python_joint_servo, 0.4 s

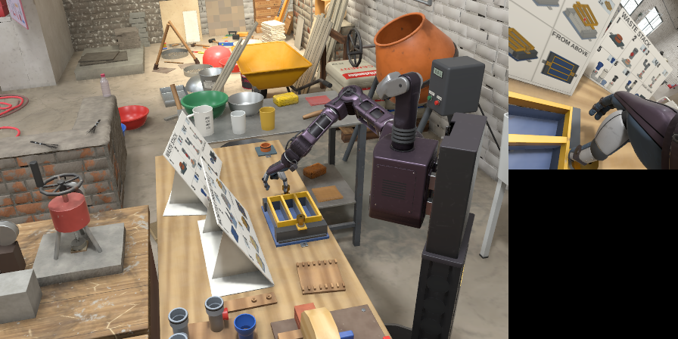R joints 107 42 -125 114 51 -51 82, 519 -116 94, 0 0 -100, 99 16 0, 58, tips 19 0 104, 20 70 106, 5 71 105, -9 34 55, -18 33 50. Torso joints 601. Base. Camera -194 1274 1031, 44 -76 -48, -88 -47 -6
arm.servo_j([1.860, 0.725, -2.175, 1.987, 0.889, -0.891, 1.432])
arm.gripper.move(0.058)
arm.move_thumb(0.019, 0.000, 0.104)
arm.move_index(0.020, 0.070, 0.106)
arm.move_middle(0.005, 0.071, 0.105)
arm.move_ring(-0.009, 0.034, 0.055)
arm.move_little(-0.018, 0.033, 0.050)
torso.move(0.601)
base.move(0.000, 0.000, 0.000)

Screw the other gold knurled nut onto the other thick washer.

arm.servo_j([1.859, 0.795, -2.178, 1.918, 1.006, -0.717, 1.096])
arm.gripper.move(0.045)
arm.move_thumb(0.015, 0.013, 0.105)
torso.move(0.600)
